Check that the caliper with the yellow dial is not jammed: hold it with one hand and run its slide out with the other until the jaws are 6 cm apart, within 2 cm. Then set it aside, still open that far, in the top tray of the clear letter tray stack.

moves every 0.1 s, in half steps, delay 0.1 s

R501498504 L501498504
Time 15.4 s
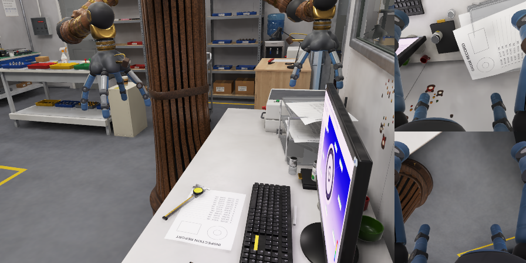C522 R427568494503600497400503502195t500390679i609500679m500609679r391500679e364510582 L610561530499600498461502592195t500610679i610500679m500390679r390500679e620500636

Li503500499r497500499
Li513500495r487500495
Li523500489r477500489
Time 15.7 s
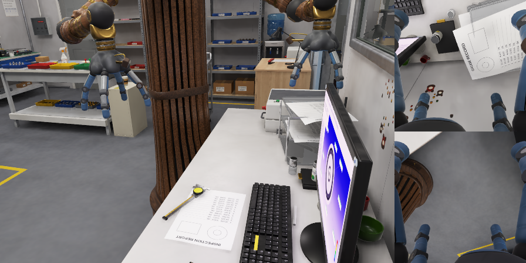C522 R427568494503600497400503502195t500390679i609500679m500609679r391500679e364510582 L610561530499600498461502592195t500610679i611500678m500390679r389500678e620500636

Li529500483r471500483
Li523500484r477500484
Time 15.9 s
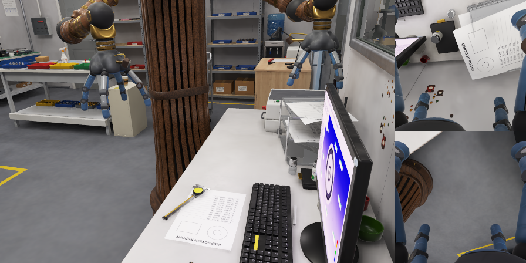C522 R427568494503600497400503502195t500390679i609500679m500609679r391500679e364510582 L610561530499600498461502592195t500610679i627500672m500390679r373500672e620500636

hold
Li507500494r493500494
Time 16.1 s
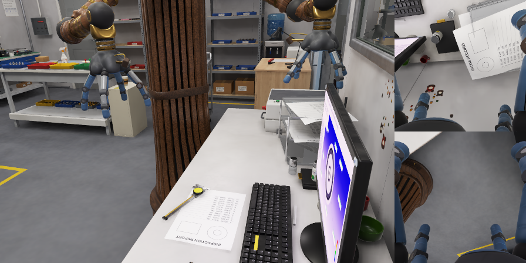C522 R427568494503600497400503502195t500390679i609500679m500609679r391500679e364510582 L610561530499600498461502592195t500610679i641500662m500390679r359500662e620500636

hold
Lt500499500m500501500
R509500503498500501500t500506500i494500500m500494500r506500500 L499496511t500494500m500506500
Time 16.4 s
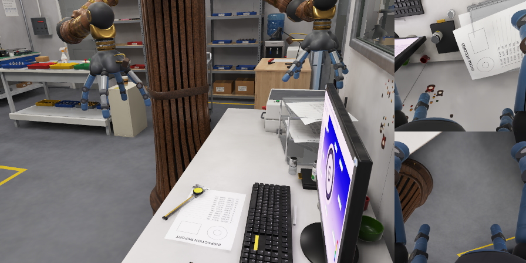C522 R427568494503600497400503502195t500390679i609500679m500609679r391500679e364510582 L610561530499600498461502592195t500610679i646500657m500390679r354500657e620500636

R523506501494500502500t500512500i489500500m500489500r511500500 L494492521499498502500t500489500m500512500
R538514503485500500500t500511500i489500500m500489500r511500500 L492484536498494509500t500489500m500512500
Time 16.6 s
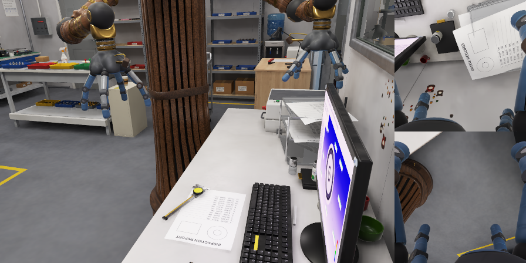C522 R427568494503600496400503502195t500392679i608500679m500608679r392500679e364510582 L610561530499600498461502592195t500608679i647500657m500392679r353500657e621500636

R547520505475500501500t500509500i489500500m500489500r511500500 L491474548500488515500t500491500m500511500
R552522507467498501500t500506500i489500500m500489500r511500500e511536530 L493472552500484521500t500494500m500511500
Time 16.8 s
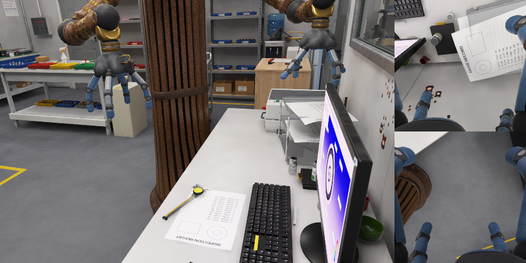C522 R431570494503600492400503502178t500401679i599500679m500599679r401500679e366512583 L609560533496600497459501591178t500599679i646500657m500401679r354500657e622502640

R552522507463498501500t500505500i489500500m500489500r511500500e509538539 L493474548499482523500t500495500m500511500
R552524506462498499500t500505500i489500500m500489500r511500500e513542544 L496472543501482525500t500495500m500511500
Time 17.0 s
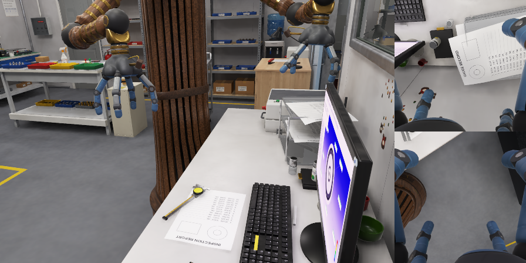C522 R438573494502597476400503501165t500406679i591500679m500591679r409500679e367518589 L607556540487599496452498588165t500594679i646500657m500409679r354500657e623507648

R551528504462496497500t500507500i489500500m500489500r511500500e516544547 L495472539501482525500t500493500m500511500
R551530502463496494500t500508500i489500500m500489500r511500500e517546551 L495474539501482525500t500492500m500511500e510512533
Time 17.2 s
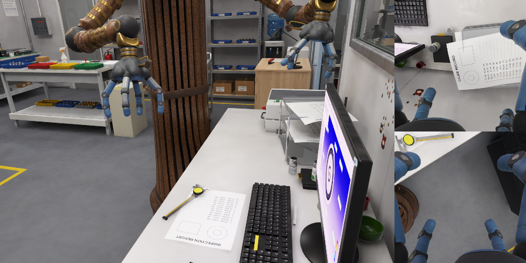C522 R443575494503594466400503500158t500409679i586500679m500586679r414500679e368521592 L607553544481598495447494585157t500591679i646500657m500414679r354500657e624508649

R551528504463496494500t500508500i489500500m500489500r511500500e522546554 L495474539501482525500t500492500m500512500e520500538
R559532503467496493500t500508500i489500500m500489500r511500500e529544548 L497472538499482525500t500492500m500512500e516504539
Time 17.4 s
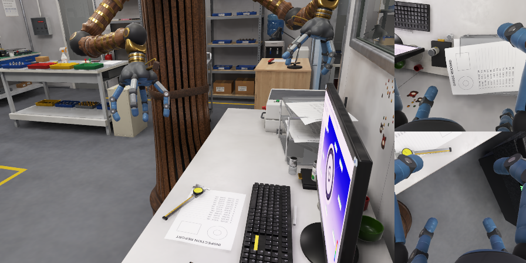C522 R448578493505588454400505498146t500414679i580500679m500580679r421500679e369526598 L606551548472596493442489581146t500587679i646500657m500421679r354500657e624510654

R572542504472494491500t500509500i489500500m500489500r511500500e539542532 L497472538499482525500t500492500m500512500e509508539
R580552501486492494500t500509500i488500500m500488500r512500500e548536507 L497472538499482525500t500492500m500512500e514504542
